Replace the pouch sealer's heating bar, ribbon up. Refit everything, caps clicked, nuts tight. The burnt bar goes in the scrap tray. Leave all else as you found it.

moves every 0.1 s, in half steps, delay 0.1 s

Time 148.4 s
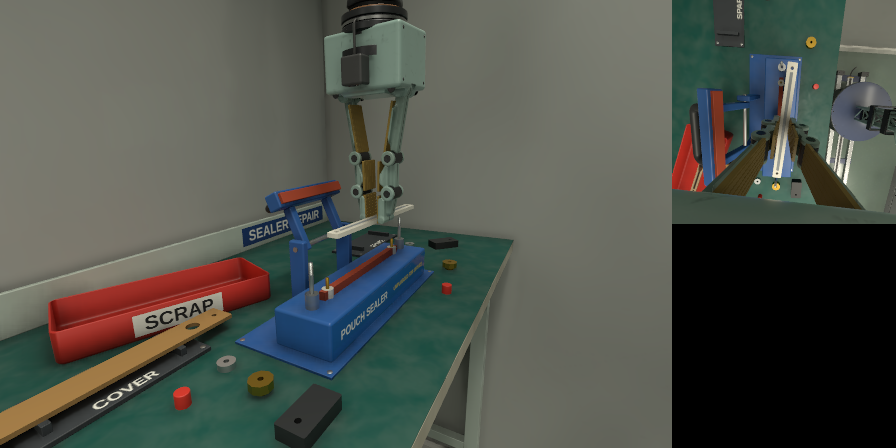C513 R515521386502600501581499442016e556332352

R489542495
R498520500
R500508500500500502500
hold
hold
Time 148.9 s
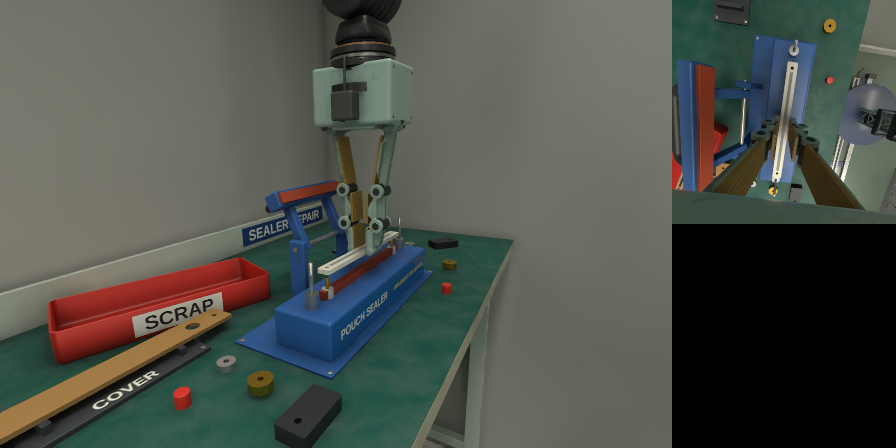C513 R511531384500600500584500447016e549339356

hold
R500500500502500500500
R498500500504500497500
R498500498504500497500
R498500498504500497500
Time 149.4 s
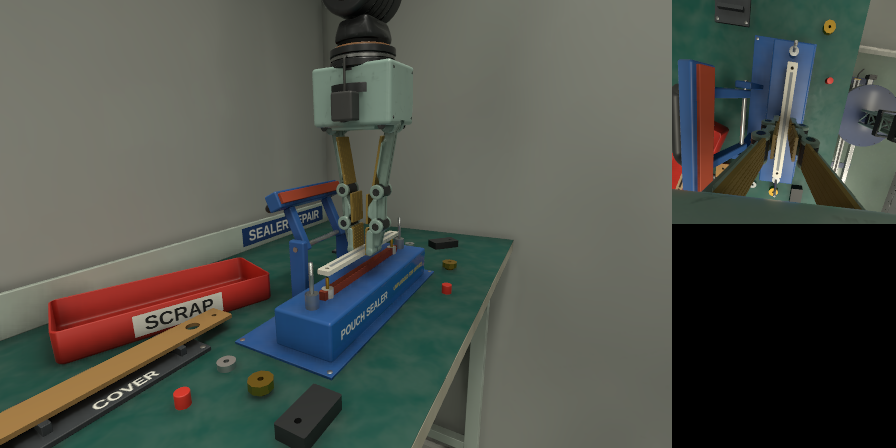C513 R511531384501600501584500447016e549339355

hold
hold
hold
R502506500
R500512500
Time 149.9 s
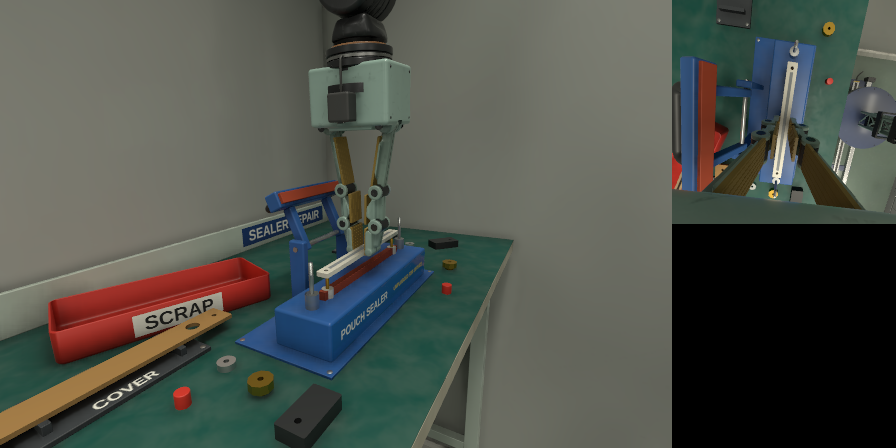C513 R511531384502600503584500447016e548339354

R500516500
R500516500
R500516500
R500516500
hold
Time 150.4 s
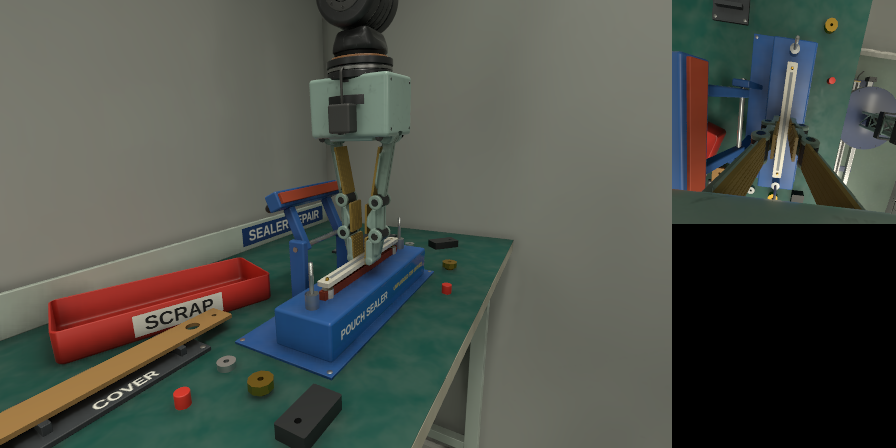C513 R511535384501600503585500447016e545341355

hold
hold
hold
R500500500
hold
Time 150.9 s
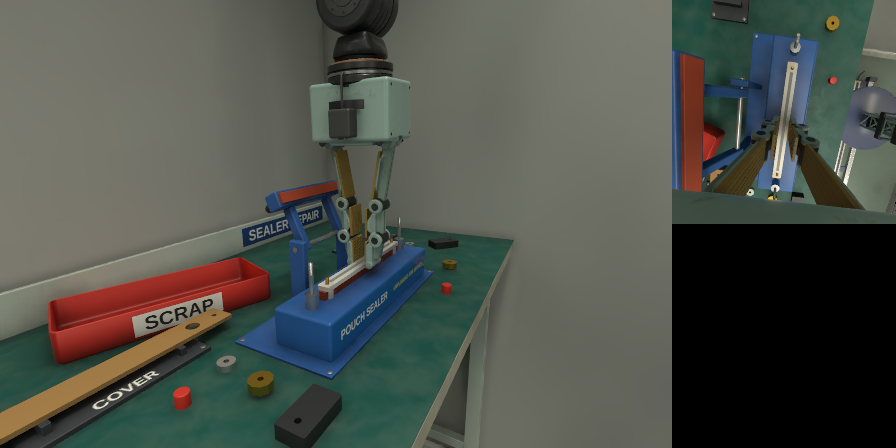C513 R511536384502600503585500447016e545342356

R500500500500500500514
hold
hold
hold
R500498500
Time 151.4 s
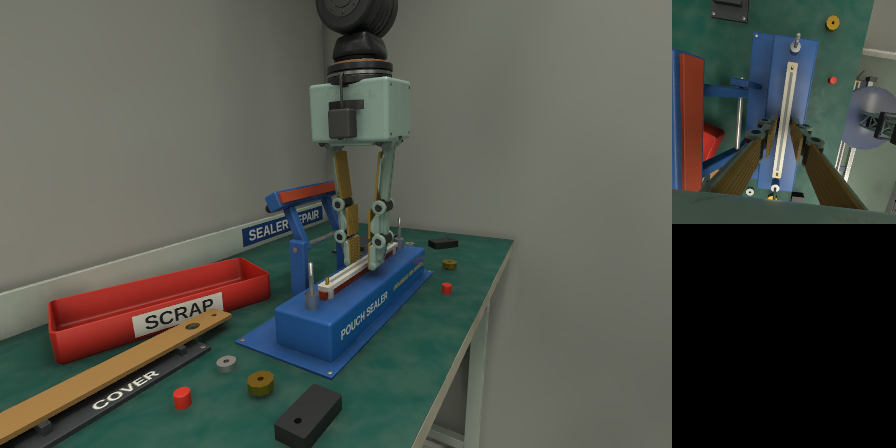C513 R511536384502600503585500447031e545342356

R502482500
R508464501
R536458509
R565470517
R586492523498500500500
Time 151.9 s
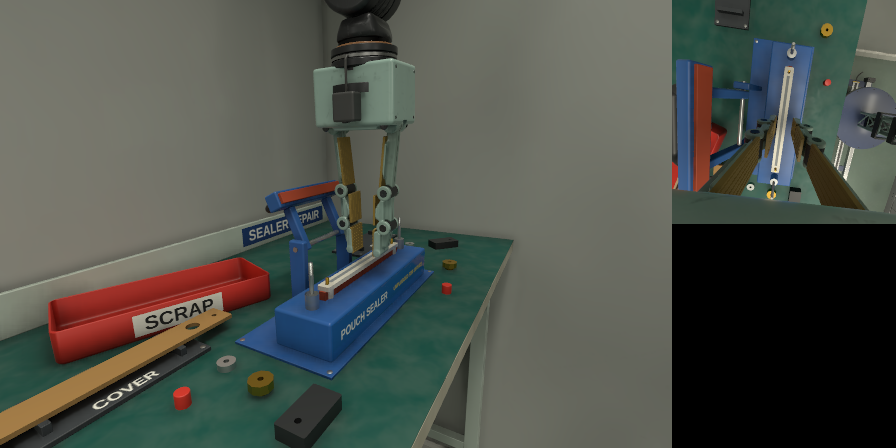C513 R514530384502600503585500447031e550337354

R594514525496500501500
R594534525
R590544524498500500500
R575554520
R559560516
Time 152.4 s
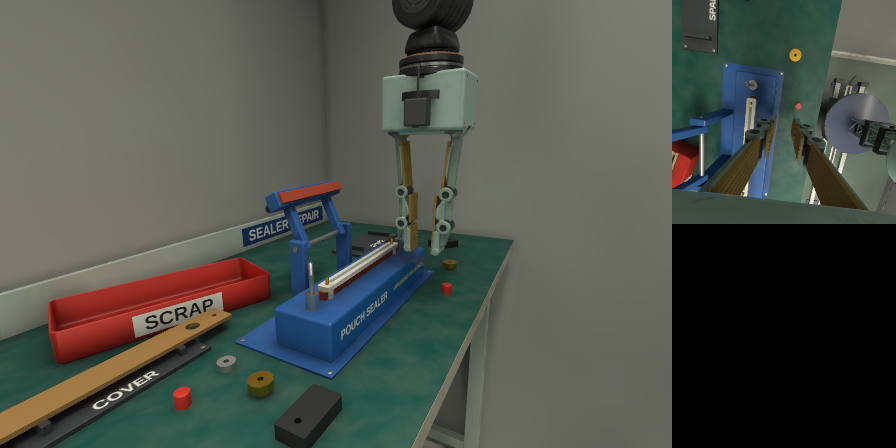C513 R538535391499600501585501447031e561337367

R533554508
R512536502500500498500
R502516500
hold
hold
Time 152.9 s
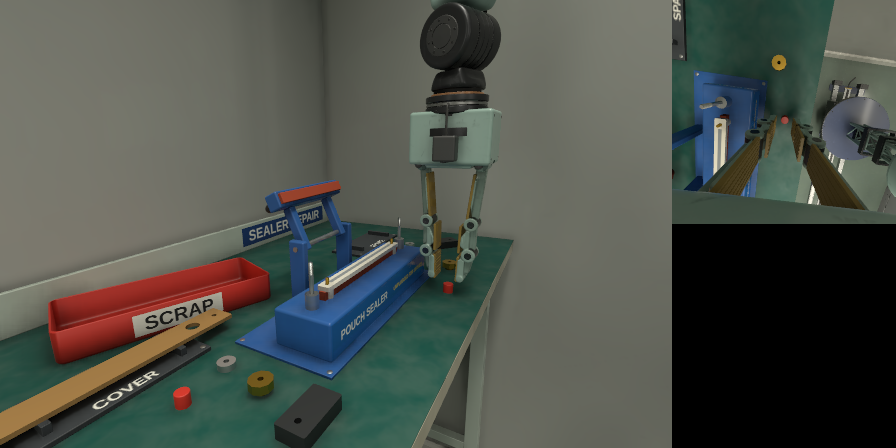C513 R546546393500600500585500447031e560345377

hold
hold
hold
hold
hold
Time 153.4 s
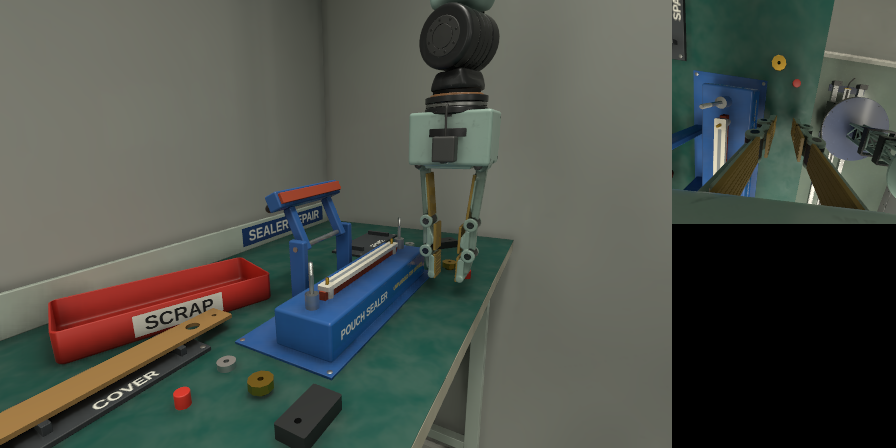C513 R546546393500600500585500447031e560345377

hold
hold
R512500513500484500500
R524498527500466500500
R536494542500452500500
R543492549500442500500
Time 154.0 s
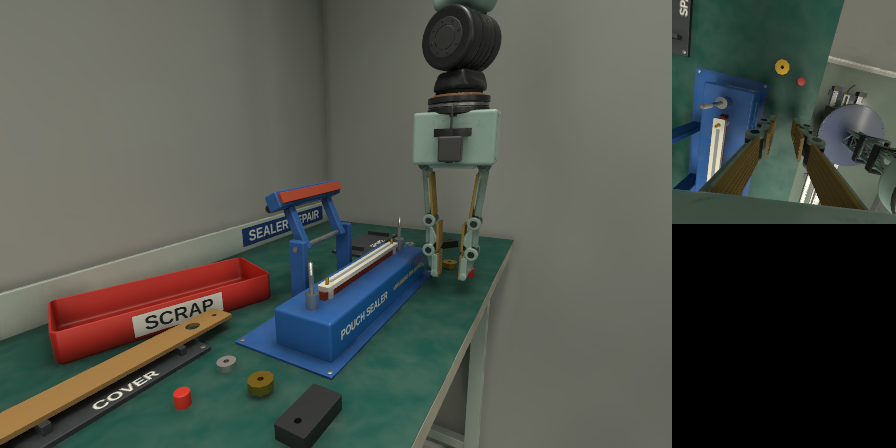C513 R549546395500600500591500458031e562345379

R550496554500434500500
R550500554500432500500
R542504545502442498500
R531508532502460498500
R517508518502478498500
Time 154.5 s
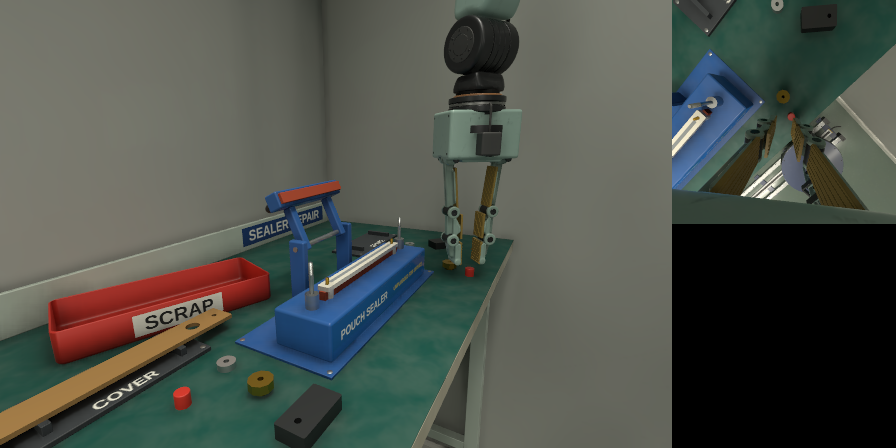C513 R560545409499600499599501512031e574345388

R507504507
R502500500502498500500
hold
hold
hold
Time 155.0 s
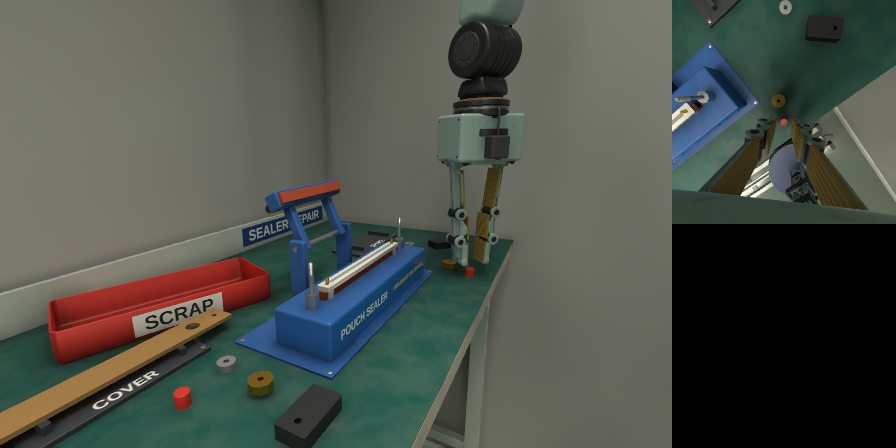C513 R563546411500600500597500522031e576346390

R500514502
R500526502
R500532502
R500524500
R500514500
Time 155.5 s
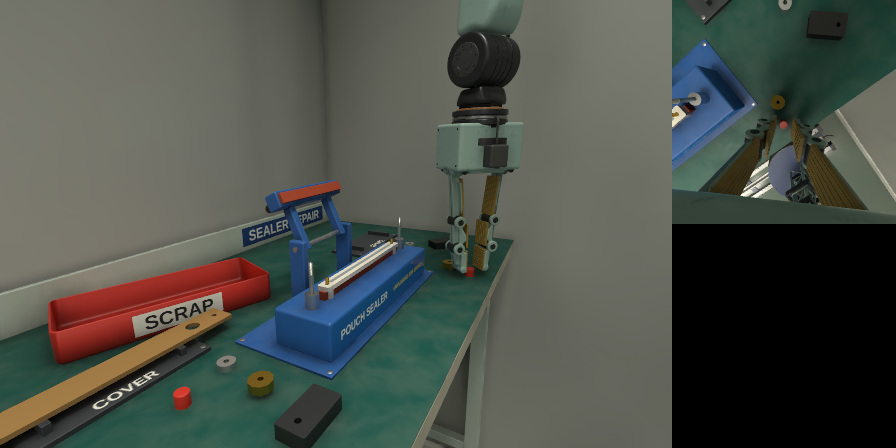C513 R563550411500600500598500522031e574350393

hold
hold
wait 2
R500500500500500500469
hold
hold
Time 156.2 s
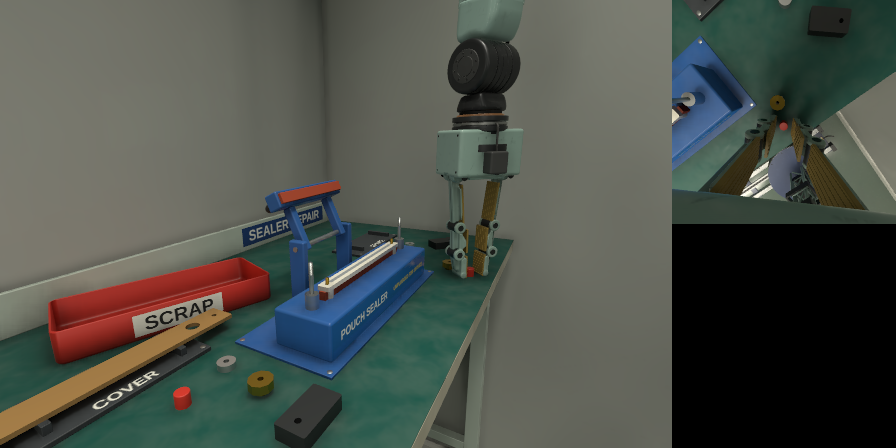C513 R563552411500600500598500522031e573351394

hold
hold
hold
hold
hold
R500476500
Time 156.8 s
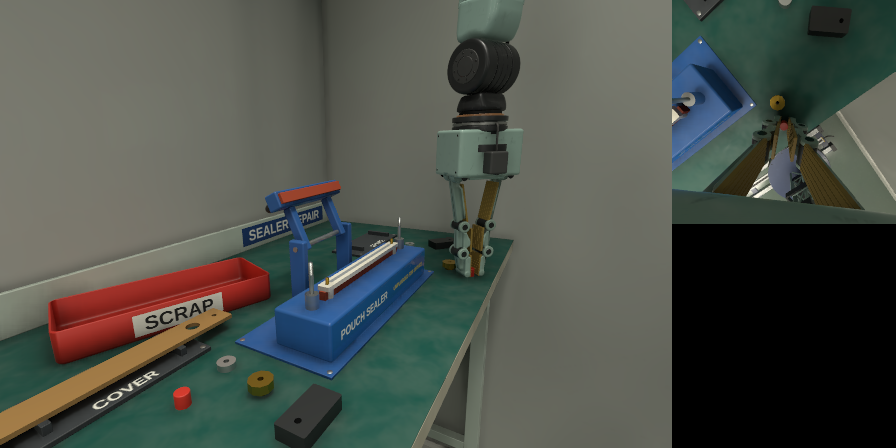C513 R563552411500600500598500522014e573351394

R496450499500502500500
R483420496500510500500
R469406496500518498500
R453408494498528498500
R440422492498536500500
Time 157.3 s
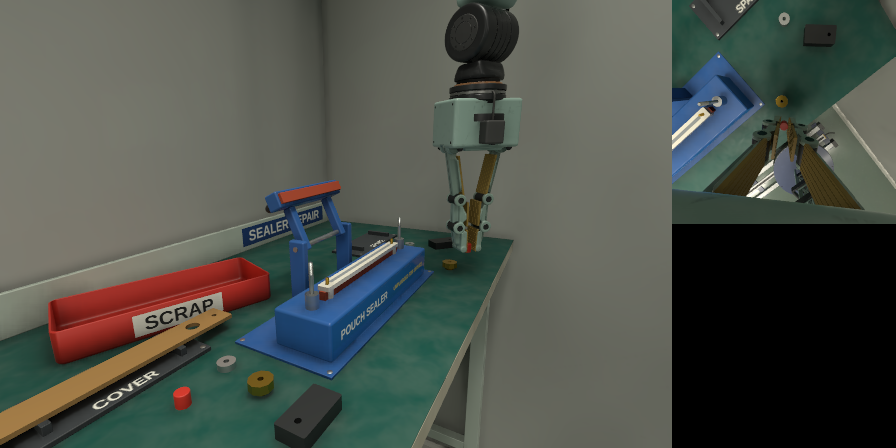C513 R559537411500600501599500515014e577339383

R432444491498538500500
R432458489498538500500
R430470491498540502500
R432476491498540502500
R434484491500538502500
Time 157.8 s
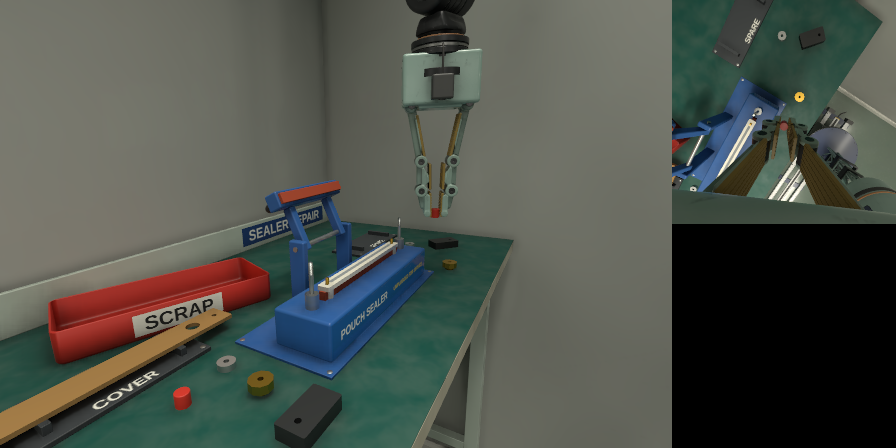C513 R543522408501600500598499480014e574331368

R434498491500538502500
R440524492500536502500
R449546495499530504500
R469550496499518504500
R488540498
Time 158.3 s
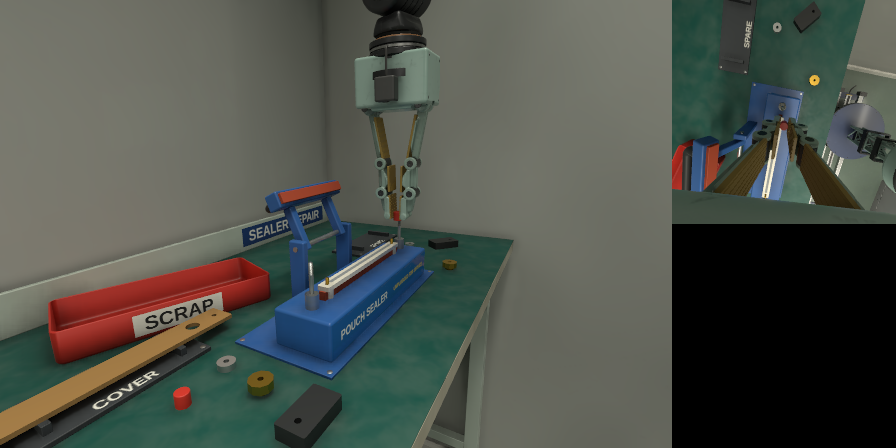C513 R526525406502600500586499449014e563336367

R498522500
hold
R502498500
hold
hold
